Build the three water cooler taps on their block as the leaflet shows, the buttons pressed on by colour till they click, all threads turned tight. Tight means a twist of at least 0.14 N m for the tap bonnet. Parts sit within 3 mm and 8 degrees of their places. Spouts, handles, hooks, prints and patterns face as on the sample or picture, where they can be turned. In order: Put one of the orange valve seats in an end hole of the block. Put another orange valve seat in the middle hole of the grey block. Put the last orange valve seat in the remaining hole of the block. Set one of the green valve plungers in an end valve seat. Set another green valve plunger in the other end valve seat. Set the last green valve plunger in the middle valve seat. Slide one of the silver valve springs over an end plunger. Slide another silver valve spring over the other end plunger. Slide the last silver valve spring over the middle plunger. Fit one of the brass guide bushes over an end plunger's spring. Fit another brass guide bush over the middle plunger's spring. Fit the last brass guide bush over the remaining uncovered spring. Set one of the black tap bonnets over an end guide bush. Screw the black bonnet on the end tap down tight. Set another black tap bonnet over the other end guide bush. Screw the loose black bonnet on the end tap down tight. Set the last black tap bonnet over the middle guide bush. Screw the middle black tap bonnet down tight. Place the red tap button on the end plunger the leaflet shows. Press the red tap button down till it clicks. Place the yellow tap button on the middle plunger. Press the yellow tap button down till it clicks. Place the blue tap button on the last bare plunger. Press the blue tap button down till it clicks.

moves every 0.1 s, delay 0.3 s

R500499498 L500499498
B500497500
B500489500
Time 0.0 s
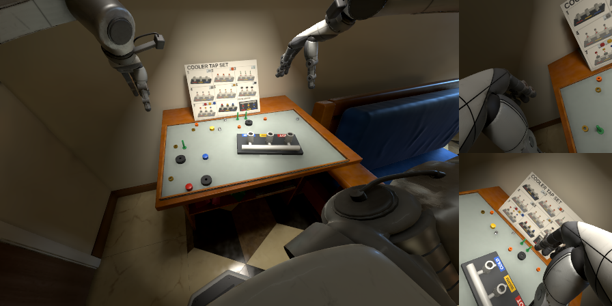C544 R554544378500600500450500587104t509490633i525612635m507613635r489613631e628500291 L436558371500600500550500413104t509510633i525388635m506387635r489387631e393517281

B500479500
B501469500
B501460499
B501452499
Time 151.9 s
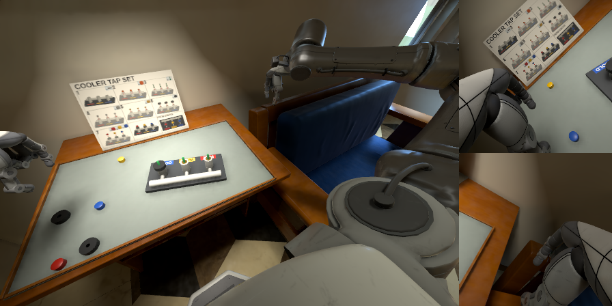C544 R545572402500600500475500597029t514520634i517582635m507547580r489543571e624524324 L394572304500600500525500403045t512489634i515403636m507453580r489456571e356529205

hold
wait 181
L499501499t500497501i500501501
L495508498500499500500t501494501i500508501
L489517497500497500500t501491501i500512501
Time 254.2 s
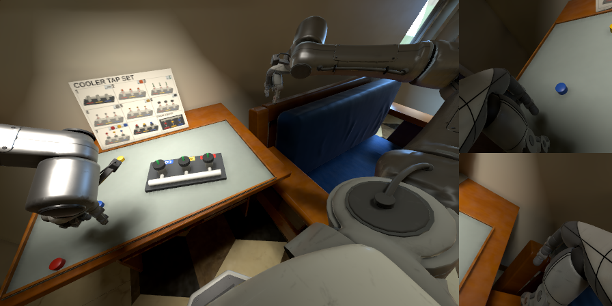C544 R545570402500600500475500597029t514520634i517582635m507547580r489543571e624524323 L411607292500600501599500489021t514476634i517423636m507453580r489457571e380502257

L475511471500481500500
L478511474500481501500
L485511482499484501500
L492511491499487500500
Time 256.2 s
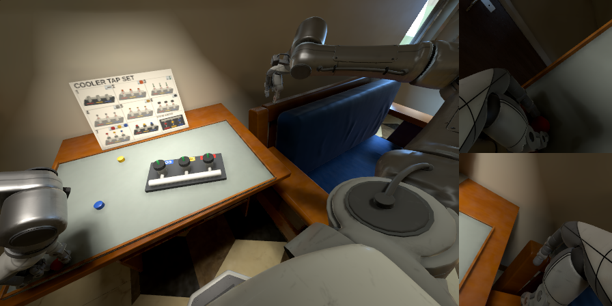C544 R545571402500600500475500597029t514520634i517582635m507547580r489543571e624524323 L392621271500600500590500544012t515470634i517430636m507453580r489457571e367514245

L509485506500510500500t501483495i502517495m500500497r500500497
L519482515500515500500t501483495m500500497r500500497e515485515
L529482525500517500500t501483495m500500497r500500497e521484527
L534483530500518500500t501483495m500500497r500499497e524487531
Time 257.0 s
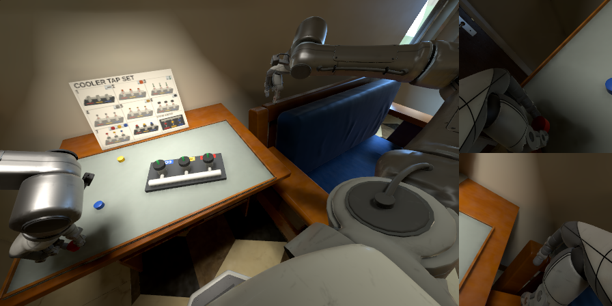C544 R545571402500600500475500597029t514520634i517582635m507547580r489543571e624524323 L404612282500600500598500518010t515468634i517432636m507453573r489456564e375507254

L536488531500518499500t501483495
L536488531500518499500t501483495m500499498r500499499
L536488531501519499500t501483495m500499499r499499499
L536488531501519499500t501483495
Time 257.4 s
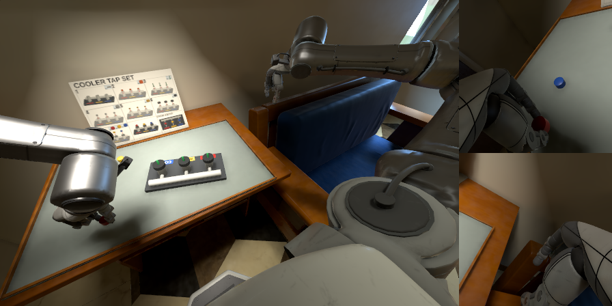C544 R545570402500600500475500597029t514520634i517582635m507547580r489543571e624524323 L420606296499600500599501489010t515469634i517432635m507453569r489455561e387502266

L536488531501519500500t501483495r500499500e525494515
L536488532501519500500t501483495e523494513
L536489532501518499500t501483495e520498512
L535489532501518499500t501483495e517499511
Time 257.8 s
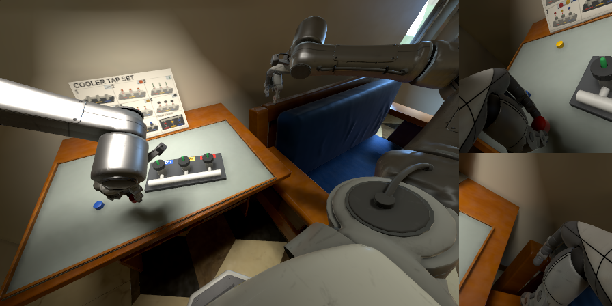C544 R545571402500600500475500597029t514520634i517582635m507547580r489543571e624524323 L436601310500600499592500462011t515469634i517432635m507451568r489454560e397500274

L535489532501519499500t501483495e517501511
L536490532501519499500t501483495
L536491532501519499500t501483495
L536491532501519499500t501483495
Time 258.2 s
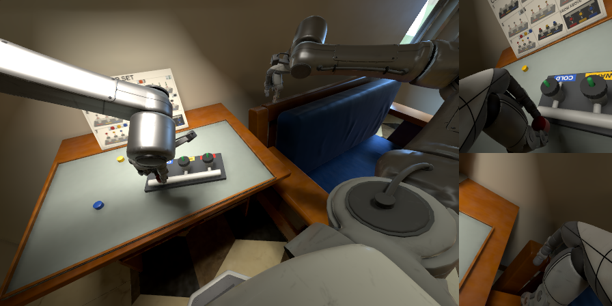C544 R545570402500600500475500597029t514520634i517582635m507547580r489543571e624524323 L452597324499600499578500438011t515469634i517432635m507451568r489453560e407498280

L535491532501519499500t501483495
L534493531501519499500t501483495
L531496528501518499500t501483495
L522501520502515499500t501483495
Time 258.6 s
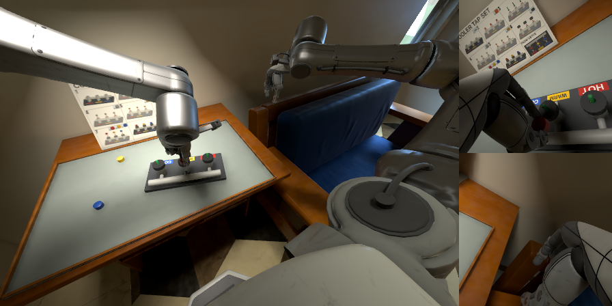C544 R545570402500600500475500597029t514520634i517582635m507547580r489543571e624524323 L468593339499600499557500418011t515469634i517432635m507451568r489453560e415499285

L512505512502512498500t501483495
L504504505501507498500t501483495
Lt501483495
L499499499t501483495
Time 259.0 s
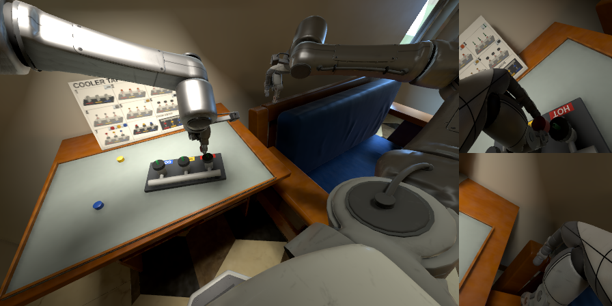C544 R545570402500600500475500597029t514520634i517582635m507547580r489543571e624524323 L481591351499600499534500406011t515469634i517432635m507451568r489453560e421504290

Lt501483495
L500501499t501483495
L499507498t501483495
L498512498t501483495
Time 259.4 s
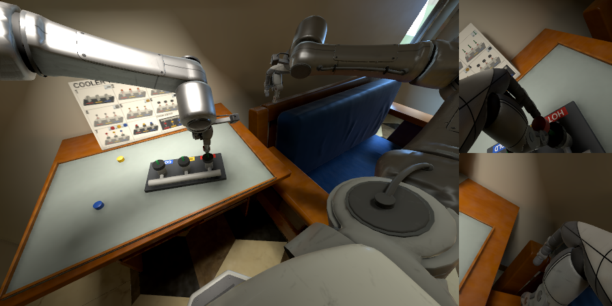C544 R545570402500600500475500597029t514520634i517582635m507547580r489543571e624524323 L483593353500600500528500404011t515469634i517432635m507451568r489453560e420505290

L499512498t501483495e504505504
L500509499t501483495
L500506499t501483495
L499505498t501483495
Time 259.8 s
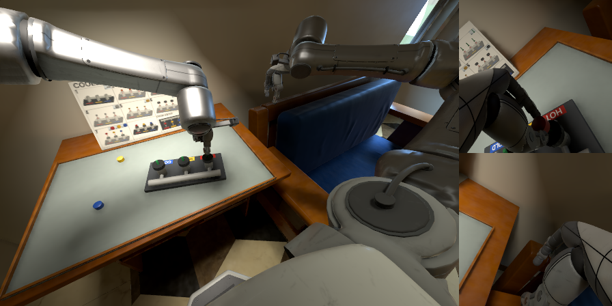C544 R545570402500600500475500597029t514520634i517582635m507547580r489543571e624524323 L483596353500600500528500404011t515469634i517432635m507451568r489453560e420507291

L499503498t501483495
Lt501483495
Lt501483495
Lt501483495
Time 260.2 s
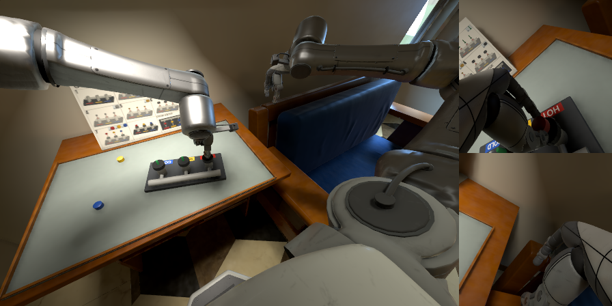C544 R545570402500600500475500597029t514520634i517582635m507547580r489543571e624524323 L483599353500600500528500404011t515469634i517432635m507451568r489453560e421508292

Lt501487496i501512496
Lt500496499i500504499
Lt500501500i501500500
Li501500500
Lt500501500i500499500
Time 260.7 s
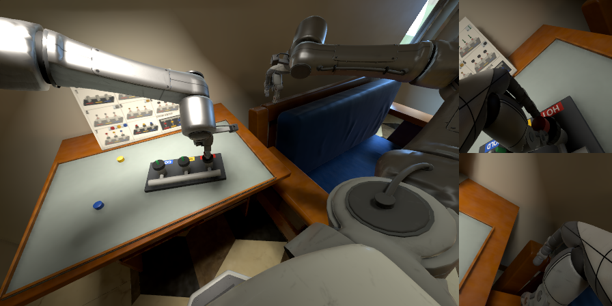C544 R545570402500600500475500597029t514520634i517582635m507547580r489543571e624524323 L483600353500600500528500404011t515469634i517432635m507451568r489453560e421508292

hold
L500498499t500503500i500497500
L500492498t499505500i500494500m500501503r500501503
L500485495t499504500m500501506r500503506
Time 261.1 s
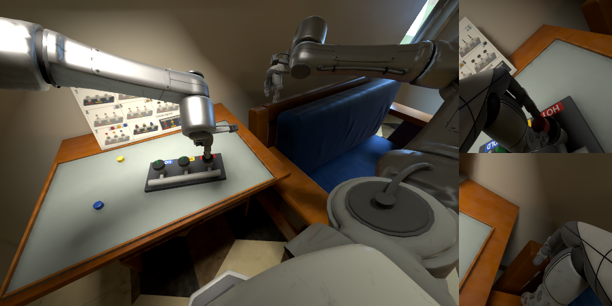C544 R545570402500600500475500597029t514520634i517582635m507547580r489543571e624524323 L483600353500600500528500404013t515471634i517430636m507451568r489453560e421508292

L501487489t500501500i499497500m500500506r500503507
L502494484m500500507r500502507
L502499485m500500506
L502501488m500500502r500500503
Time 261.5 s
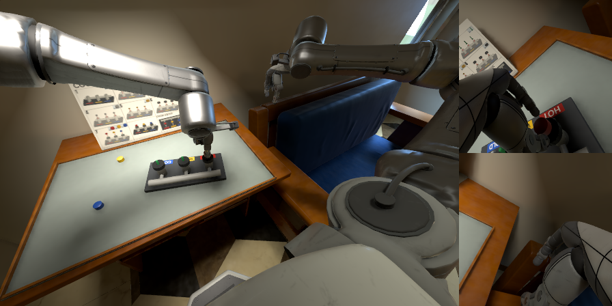C544 R545571402500600500475500597029t514520634i517582635m507547580r489543571e624524323 L483597352500600500528500404020t514475634i517425636m507452571r489455563e420506291

L501503492m500500502
L501505496m500500502r500500501
L500507498
L499510499
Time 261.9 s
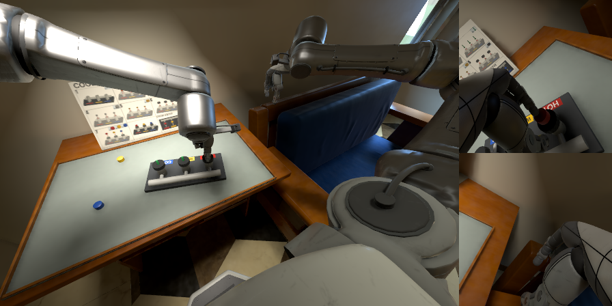C544 R545570402500600500475500597029t514520634i517582635m507547580r489543571e624524323 L484596347500600500528500404020t515474634i516424636m507452578r489457570e420504290

L499512499
L499513498
hold
hold
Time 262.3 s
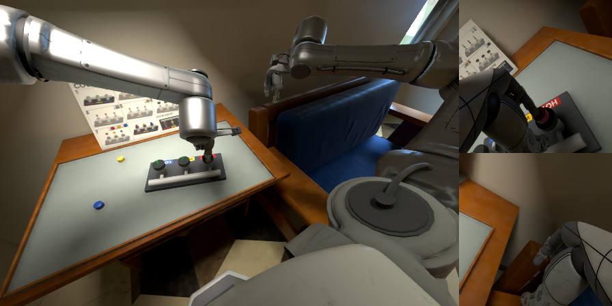C544 R545570402500600500475500597029t514520634i517582635m507547580r489543571e624524324 L484597347500600502528502404019t515474634i516425635m507453579r489457571e421505291

L499508497
L499503497
L499498498
L499495498
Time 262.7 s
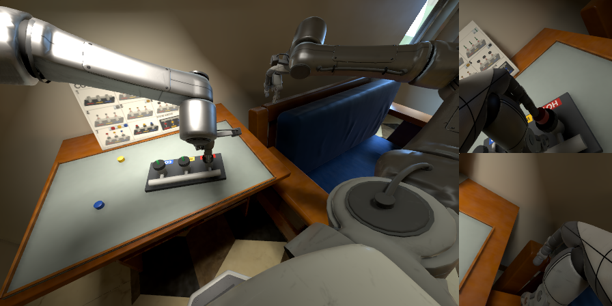C544 R545571402500600500475500597029t514520634i517582635m507547580r489543571e624524324 L484597347500600503528503404019t515474634i516426635m507453579r489457571e421505291

L500494498i500499501
L500496498i500501500
hold
hold
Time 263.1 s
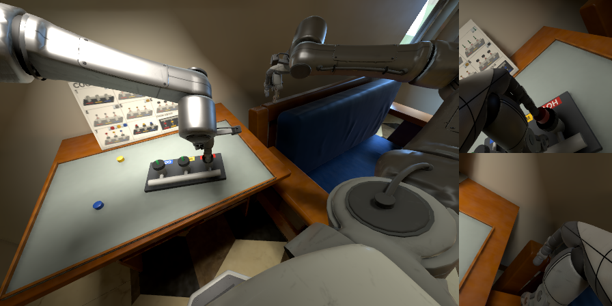C544 R545571402500600500475500597029t514520634i517582635m507547580r489543571e624524323 L484596346500600501528501404020t515474634i516424636m507453579r489457571e420504290

hold
hold
L492493500t500502500i500498500
L483488502
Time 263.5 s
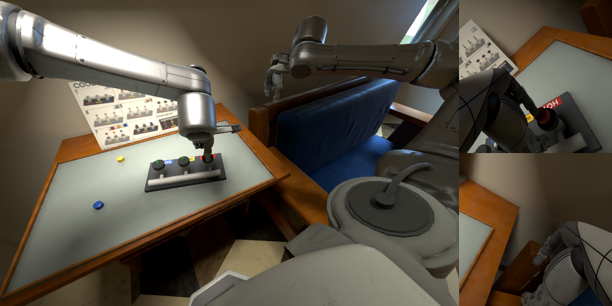C544 R545570402500600500475500597029t514520634i517582635m507547580r489543571e624524323 L484595346500600500528500404019t515474634i516425636m507453579r489457571e420504290

L469489504
L457494507
L450497509
L449500509
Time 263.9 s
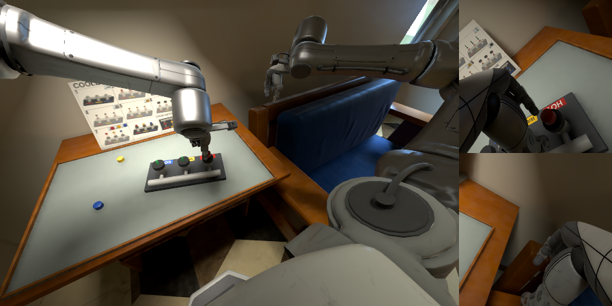C544 R545570402500600500475500597029t514520634i517582635m507547580r489543571e624524323 L481592347500600500528500404021t514475634i516424636m507452580r489457571e417503288

L449502508e469507483
L450504508
L450504508
L450506509
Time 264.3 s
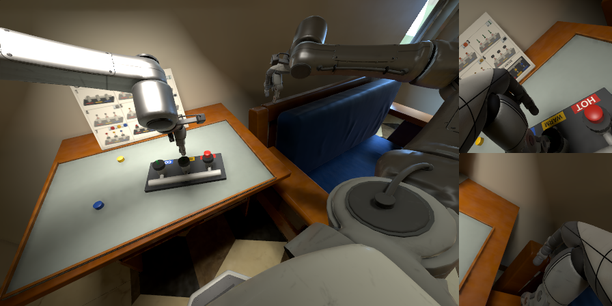C544 R545570402500600500475500597029t514520634i517582635m507547580r489543571e624524323 L461591350500600500528500404022t514476634i516423636m507452580r489457571e402504280

L449507509
L450508508
L451509508
L451511508
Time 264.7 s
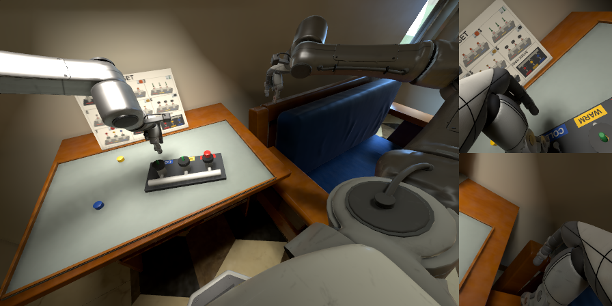C544 R545570402500600500475500597029t514520634i517582635m507547580r489543571e624524323 L438593355500600500528500404022t514476634i516423636m507452580r489457571e389508272

L451512508e484516490
L451513508
L452515508
L454518508
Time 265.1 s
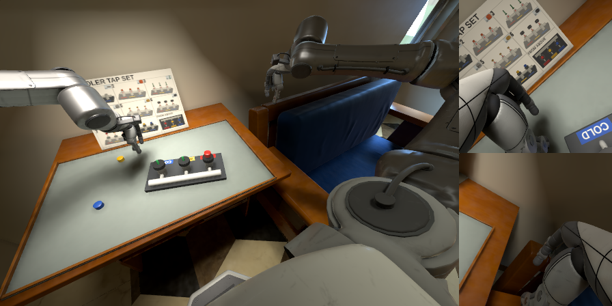C544 R545570402500600500475500597029t514520634i517582635m507547580r489543571e624524323 L417598359500600500528500404022t514476634i516423636m507452580r489457571e379515266

L459522507
L465525506
L478524503
L490519500
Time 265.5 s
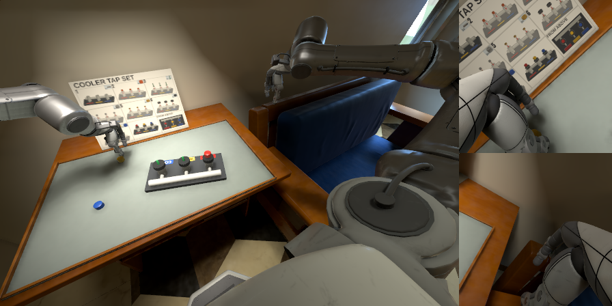C544 R545571402500600500475500597029t514520634i517582635m507547580r489543571e624524323 L396605363500600499528499404022t514476634i516423636m507452580r489457571e373524262

L498510499
L500503499
hold
hold
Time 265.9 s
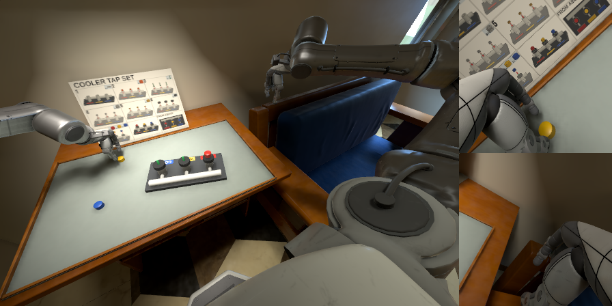C544 R546571402500600500475500597029t514520634i517582635m507547580r489543571e625524323 L385616364501600500528499404022t514476634i516423636m507452580r489457571e371533262

L500505498
L500510498t500498500i500503500
L500510498t501495500i500506500
L499507498i500506500
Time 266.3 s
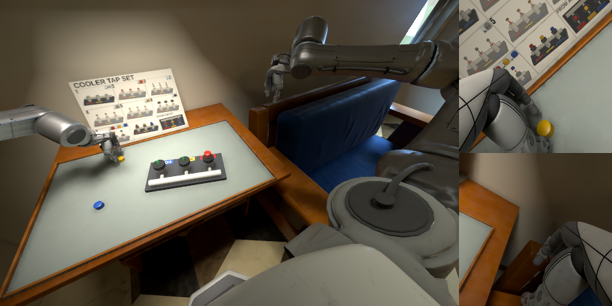C544 R546571402500600500475500597029t514520634i517582635m507547580r489543571e624524323 L385617365500600500528500404022t514476634i516423636m507452580r489457571e371533262

Lt501496500i500506500
L500500499t500496500i500506499
Li500506499
Lt500499500i500503500
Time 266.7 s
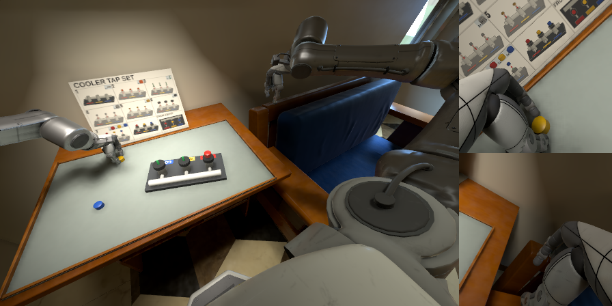C544 R546571402500600500475500597029t514520634i517582635m507547580r489543571e624524323 L385621364500600500528500404016t515472634i516428636m507452580r489457571e371535263

Lt500493498i501508498m500501499r500500499
Lt501487496i502514495m500500496r500500497
L501498498t501483495i503517494
L504491497t501483495m500500497r500500497
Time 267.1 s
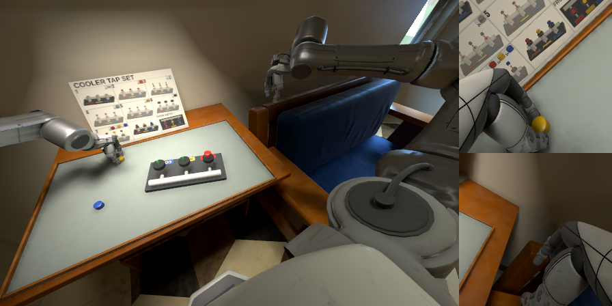C544 R546571402500600500475500597029t514520634i517582635m507547580r489543571e624524323 L385621364500600500528500404013t515471634i516431636m507452580r489457571e371535263

L509483496t501482495m500500497r500500497
L523478494t501482495m500500497r500500497
L536476491t501483495m500500497r500500497e510475505
L543477489t501483495m500500497r500499497e513475508
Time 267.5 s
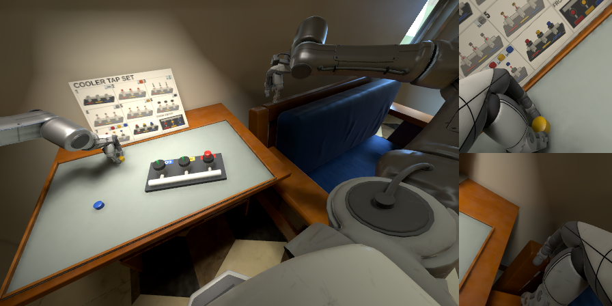C544 R546571402500600500475500597029t514520634i517582635m507547580r489543571e625524323 L386620364500600500528500404011t515470634i517434635m507452576r489457568e371534263

L545478489t501483495m500500497r500499497
L546480488t501483495m500500497r500499497
L546481488t501483495m500500497r500499498
L547481488t501483495m500499497r500499498
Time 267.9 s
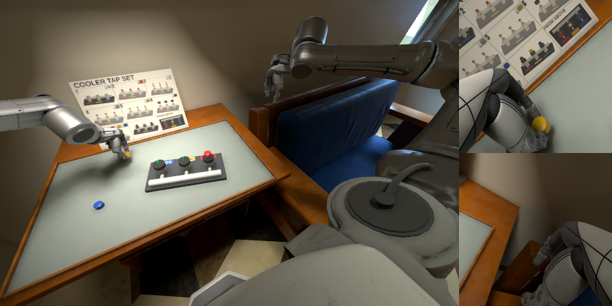C544 R546570402500600500475500597029t514520634i517582635m507547580r489543571e624524323 L400610361500600501528501404011t515470634i517433635m507452572r489456564e374524263

L547482488t501483495r500498499
L547483488t501483495
L547483488t501483495
L547484488t501483495
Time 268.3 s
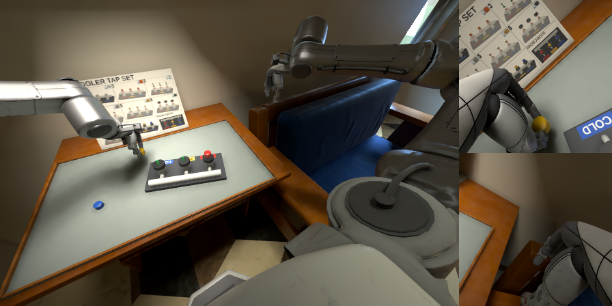C544 R545570402500600500475500597029t514520634i517582635m507547580r489543571e624524323 L420602357500600501528501404011t515470634i517433635m507452568r489455561e380515267

L547486489t501483495
L545488489t501483495e530486517
L542491489t501483495e529488516
L531498491500500500500t501483495
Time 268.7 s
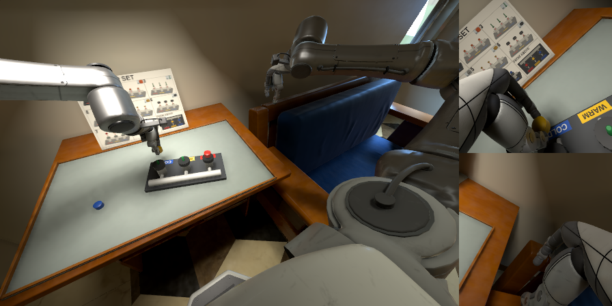C544 R545570402500600500475500597029t514520634i517582635m507547580r489543571e624524323 L441594352500600501528500404011t515470634i517433635m507451567r489453560e389508273

L517504494t501483495
L507504497t501483495
Lt501483495
Lt501483495
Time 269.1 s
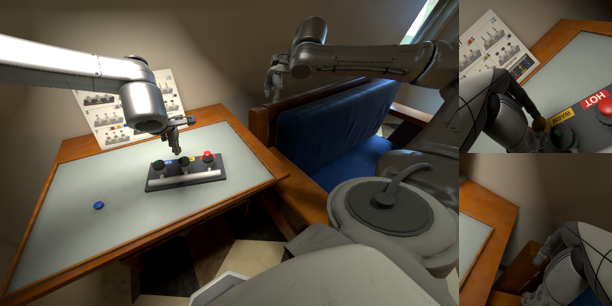C544 R545571402500600500475500597029t514520634i517582635m507547580r489543571e624524323 L458592349500600500528501404011t515470634i517433635m507451567r489453560e400504279

Lt501483495
L500501499t501483495
L499507499t501483495
L498512499t501483495
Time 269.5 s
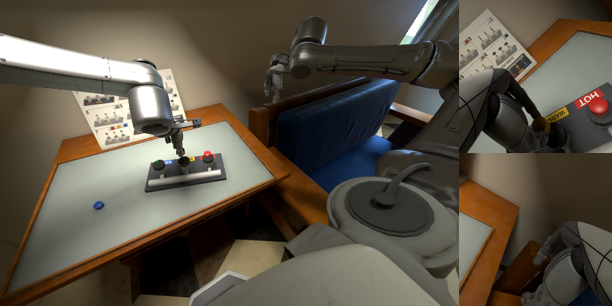C544 R545571402500600500475500597029t514520634i517582635m507547580r489543571e624524323 L461593348500600500528500404011t515470634i517433635m507451567r489453560e402504280

L499512499t501483495
L500509498t501483495
L500506498t501483495
L500505498t501483495
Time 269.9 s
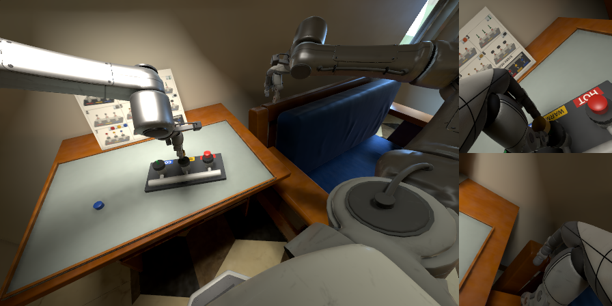C544 R545571402500600500475500597029t514520634i517582635m507547580r489543571e624524323 L460596349500600500528500404011t515470634i517433635m507451567r489453560e402506281

L500503498t501483495
Lt501483495
Lt501483495
Lt502483495
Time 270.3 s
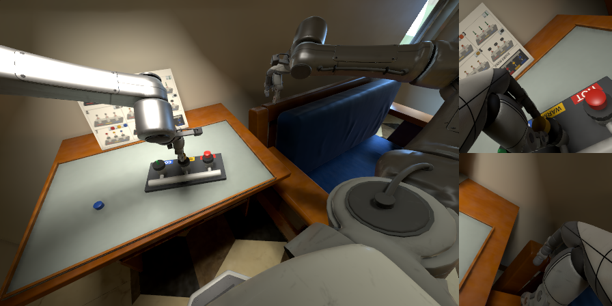C544 R545571402500600500475500597029t514520634i517582635m507547580r489543571e624524323 L460600348500600500528500404011t515470634i517433635m507451567r489453560e402508283

Lt501487497i501512497
Lt500496499i500504499
Lt500501500i501500500
Li501500500
Lt500501500i500500499
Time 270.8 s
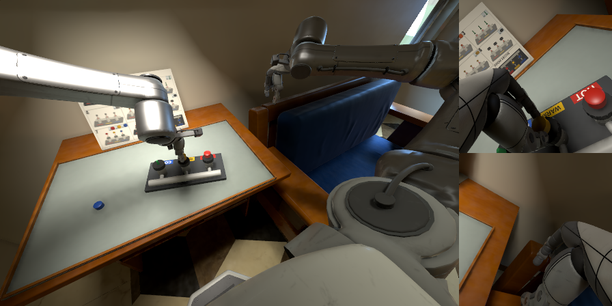C544 R545571402500600500475500597029t514520634i517582635m507547580r489543571e624524323 L460600348500600500528500404011t515469634i517433635m507451567r489453560e402508283

Li500499500
L500498499t500503500i500497500
L500492498t500504500i500496500
L500486495m500500501
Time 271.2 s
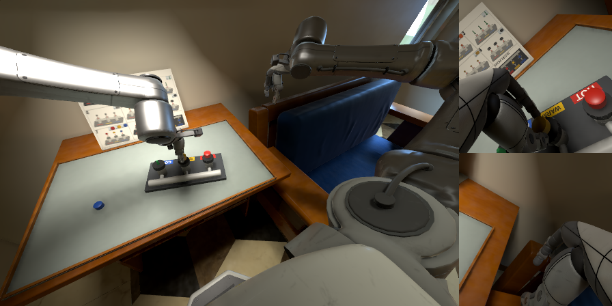C544 R545571402500600500475500597029t514520634i517582635m507547580r489543571e624524323 L460600348500600500528500404014t515472634i517431635m507451567r489453560e402508283

L501488489t500501500i500497500m500501506r500502505
L503493484t500499500i499497500r500503507
L503498484m499500506r500503507
L502501487m499500506r500501506
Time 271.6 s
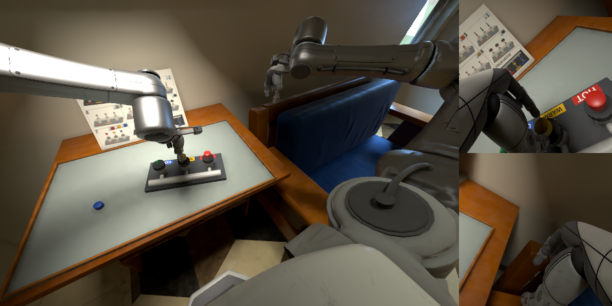C544 R545571402500600500475500597029t514520634i517582635m507547580r489543571e624524323 L461597348500600500528500404019t514475634i517428635m507451568r489453560e402506281

L501504493m500500502
L500505497m500500502
L499507498m500500502r500500501
L499509498
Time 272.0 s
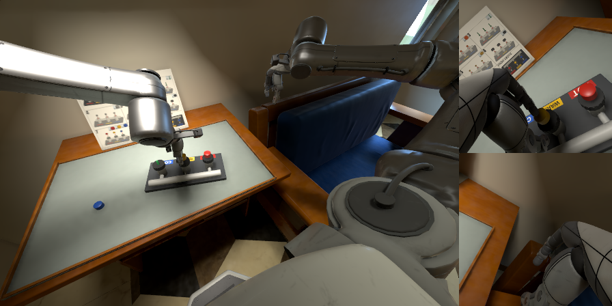C544 R545571402500600500475500597029t514520634i517582635m507547580r489543571e624524323 L462596342500600501528501404020t515474634i516424635m507452575r489457568e401504280

L499511498m500500502
L499513498i500499501m500500502
hold
Li500497502
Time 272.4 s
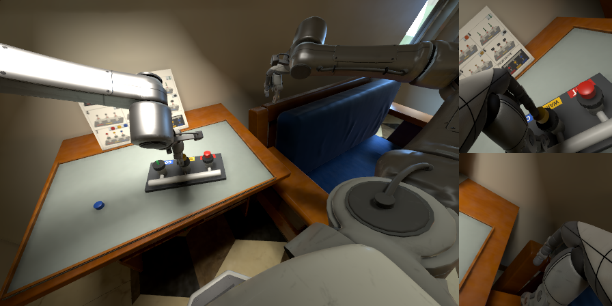C544 R545571402500600500475500597029t514520634i517582635m507547580r489543571e624524324 L462597342500600502528502404019t515474634i516426635m507453578r489456571e401505281

L499507497
L500503497i500497502
L500498498
L499495498
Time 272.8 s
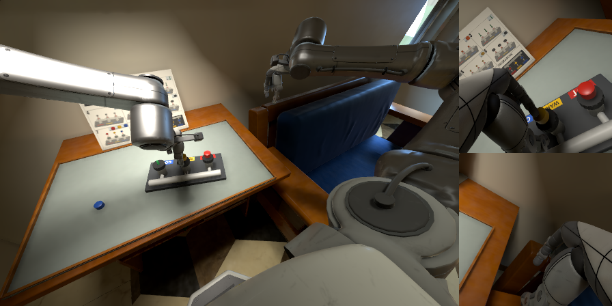C544 R545571402500600500475500597029t514520634i517582635m507547580r489543571e624524324 L462597343500600503528503404018t515474634i516426634m507453579r489456571e401505281

L499495498i500499501
Li500501499
hold
hold
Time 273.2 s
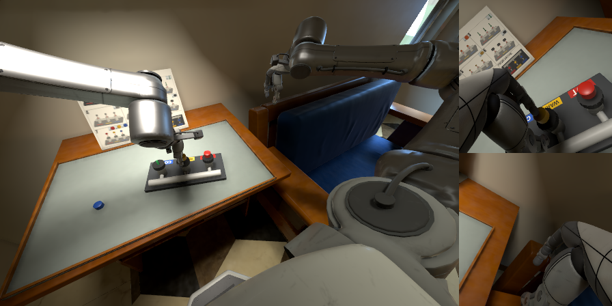C544 R545571402500600500475500597029t514520634i517582635m507547580r489543571e624524323 L462596342500600501528501404020t515474634i516423636m507453580r489456571e401504280

L492494495t500502500i500498500
L481490491
L467493484e477495477
L456501479
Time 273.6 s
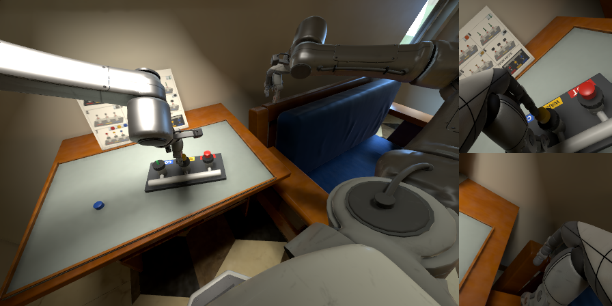C544 R545571402500600500475500597029t514520634i517582635m507547580r489543571e624524323 L462595342500600500528500404019t515474634i516425635m507453580r489456571e401504280

L451506478
L451510478
L451513478
L451514478e470509464
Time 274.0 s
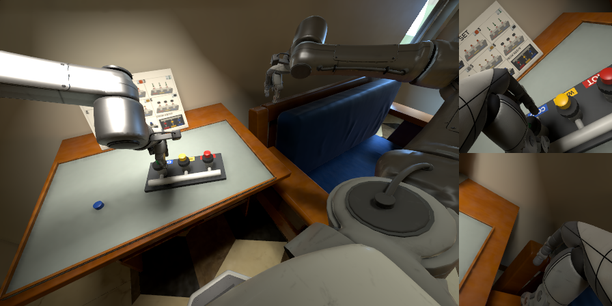C544 R545570402500600500475500597029t514520634i517582635m507547580r489543571e624524323 L449593336500600501528501404022t514476634i517423635m507453580r489456571e390501269

L452515478e473509463
L453516478e475512463
L452518478e477514462
L453519479e480514463
